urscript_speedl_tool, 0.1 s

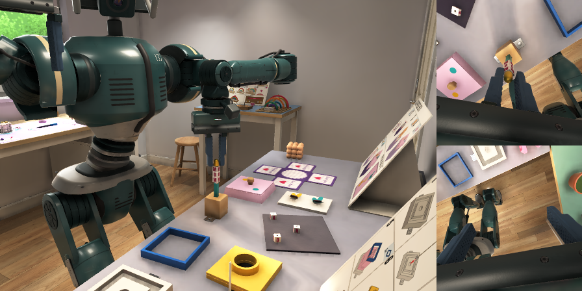R -296 4 476, 0 100 0, -62 0 -79, 110. L -5 235 743, 1 100 -1, -98 0 -22, 18. Base. Camera 1199, 0 26 97, 100 0 0

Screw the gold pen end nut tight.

speedl(in_tool([0.000, 0.000, 0.000, 0.00, 0.00, 0.00]), a=5) # right
rq_move(0) # right
speedl(in_tool([0.000, 0.000, 0.000, 0.03, 0.02, -1.94]), a=5) # left
rq_move(213) # left
set_base([0.000, 0.000, 0.00])
